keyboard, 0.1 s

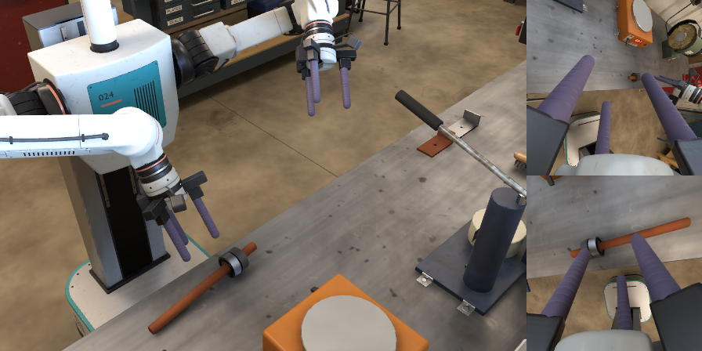R -142 756 730, 39 88 -27, -28 -16 -95, 70. L 130 615 1010, 5 62 -78, -45 -69 -57, 81. Camera 865, -1 63 78, 100 1 0

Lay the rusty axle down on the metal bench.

R> a4 r9 w3 k1 l1
